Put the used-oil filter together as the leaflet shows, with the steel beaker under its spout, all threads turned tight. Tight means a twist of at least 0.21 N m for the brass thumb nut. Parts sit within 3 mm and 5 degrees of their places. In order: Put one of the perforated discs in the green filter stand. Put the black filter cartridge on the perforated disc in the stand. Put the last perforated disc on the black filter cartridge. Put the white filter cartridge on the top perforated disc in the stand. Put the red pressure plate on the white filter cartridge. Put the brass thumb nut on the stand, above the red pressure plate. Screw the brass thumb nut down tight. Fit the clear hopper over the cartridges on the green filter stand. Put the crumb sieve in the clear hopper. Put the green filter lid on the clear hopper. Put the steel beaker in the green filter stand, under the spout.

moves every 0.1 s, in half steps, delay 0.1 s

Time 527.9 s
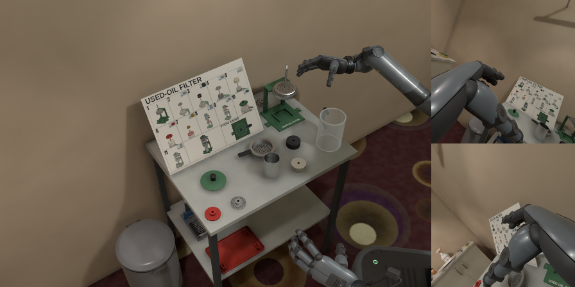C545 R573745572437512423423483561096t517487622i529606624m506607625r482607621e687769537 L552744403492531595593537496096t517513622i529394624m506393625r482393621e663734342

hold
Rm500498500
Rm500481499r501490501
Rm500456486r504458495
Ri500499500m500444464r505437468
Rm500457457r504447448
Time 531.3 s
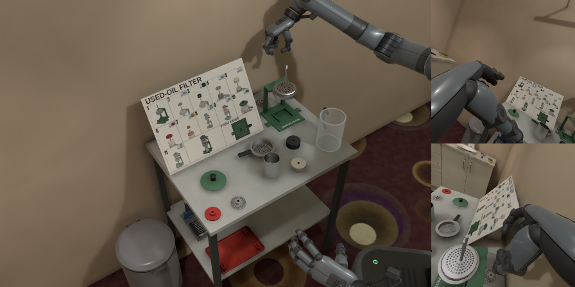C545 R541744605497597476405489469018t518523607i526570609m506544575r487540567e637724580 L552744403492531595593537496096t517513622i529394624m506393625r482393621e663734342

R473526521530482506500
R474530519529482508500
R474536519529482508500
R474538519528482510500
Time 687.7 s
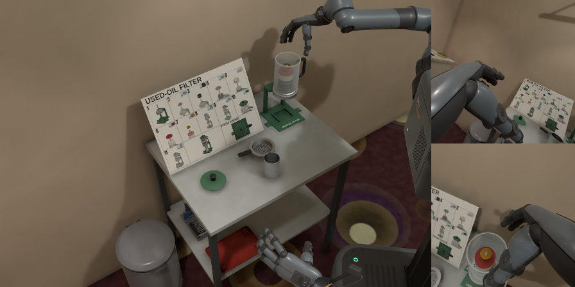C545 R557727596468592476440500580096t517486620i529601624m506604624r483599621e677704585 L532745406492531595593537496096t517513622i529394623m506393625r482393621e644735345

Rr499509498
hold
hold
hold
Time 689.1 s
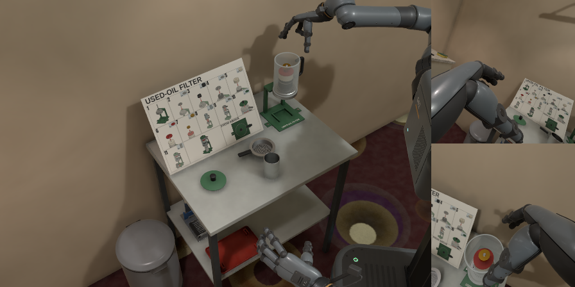C545 R558725596468592476440500580096t517487622i529606623m506607625r487540571e677704585 L532745406492531595593537496096t517513622i529394623m506393625r482393621e644736345

R503470499501488498500t500516502i499491501m500490500
R507454494503478497500t500516501i499489501m500488500
R516450483503470497500t500512500i499487500m500488500
R527460473503468497500t500511500i499488500m500488500
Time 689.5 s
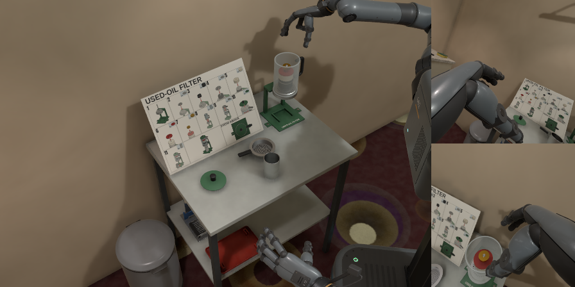C545 R559719596472592474433500574080t517501624i528597625m506598625r487540567e676704586 L532745406492531595593537496096t517513622i529394623m506393625r482393621e644736345

R536482461503466497500t500510500i499488500m500488500e514516493
R539508456503466497500t500511500i499488500m500488500e523522488
R533524455503464497500t500506500i499488500m500488500
R525532457503464497500i500495500m500495500
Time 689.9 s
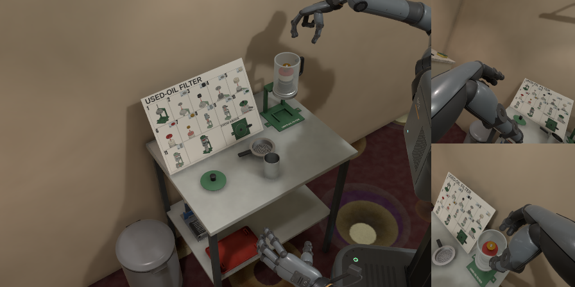C545 R566715588481594471416500555053t517514624i527582625m506584625r487540567e679708584 L532745406492531595593537496096t517513622i529394623m506393625r482393621e644736345

R520538459504464495500t500502500i500496500m500495500
R516540459506464496500t500502500i500498500m500497500
R511542459505464498500t500501500m500499500
R506542461503464499500t500511498i499493499m500494499r500500498
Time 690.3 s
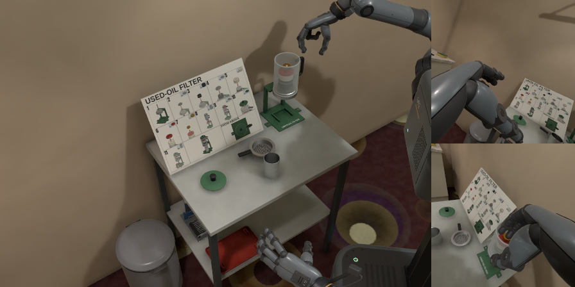C545 R571723578491595471404500529042t517517624i526575625m506576625r487540567e682713582 L532745406492531595593537496096t517513622i529394623m506393625r482393621e644736345

R502542461503466499500t500501500i500499500m500499500r500500499
R499542462505466498500i500501500e497498503
R494542463507464499500r500500501e491492507
R490542463504464500500t500499500e487492510
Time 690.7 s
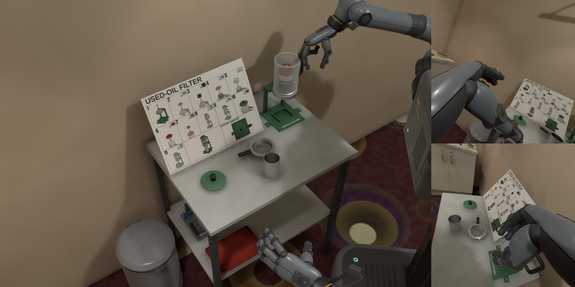C545 R572732570500596473400500502035t517521623i526572625m506573624r487540566e682715582 L532745406492531595593537496096t517513622i529394623m506393625r482393621e644736345

R487540466504464500500
R484538467504464502500
R479538467504466502500
R477538468506466502500
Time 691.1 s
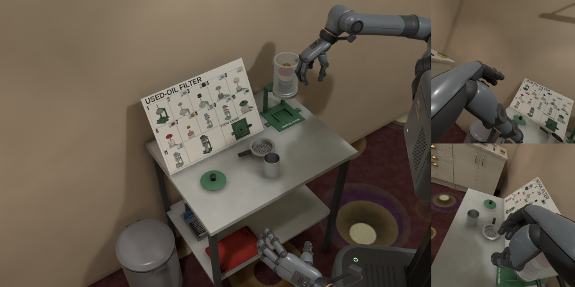C545 R570742562506597477403500474037t517520623i526574625m506574625r487540567e677713584 L532745406492531595593537496096t517513622i529394623m506393625r482393621e644736345

R472536468506464502500
R470534469504464502500
R466532472504466502500
R465530474505466504500
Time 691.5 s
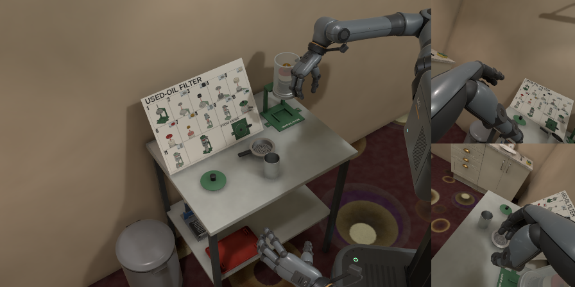C545 R564750555511598483414501448037t517520623i526574625m506574625r487540567e666707589 L532745406492531595593537496096t517513622i529394623m506393625r482393621e644736345

R464526478505468504500
R466522483503470503500e438484508
R463522484502470505500e442534508
R460524481502468505500
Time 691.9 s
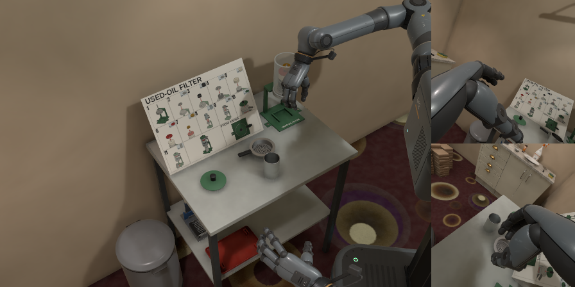C545 R556756550512599489430501429037t517520623i526574625m506574625r487540567e652699591 L532745406492531595593537496096t517513622i529394623m506393625r482393621e644736345

R456524481503466503500
R454524480503466503500
R452524479502466505500
R452522481502464505500
